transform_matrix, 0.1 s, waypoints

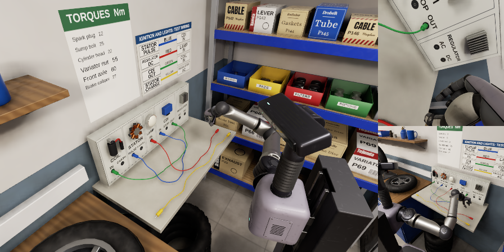R 378 -540 105, -9 -35 -93, 82 -56 13, 15, tips 13 20 104, 13 59 105, 5 36 63, -8 33 55. Base. Camera 234 553 810, 20 -80 -56, -97 -25 1
matrix: 0.564 0.820 -0.091 0.378 0.755 -0.557 -0.346 -0.540 -0.334 0.127 -0.934 0.105; gripper: 0.015; thumb: 0.013 0.020 0.104; index: 0.013 0.059 0.105; middle: 0.005 0.036 0.063; ring: -0.008 0.033 0.055
base: 0.000 0.000 0.000

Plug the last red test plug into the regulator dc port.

matrix: 0.255 0.954 -0.155 0.340 0.797 -0.298 -0.525 -0.575 -0.547 0.010 -0.837 0.060; index: 0.013 0.058 0.105; ring: -0.008 0.034 0.055
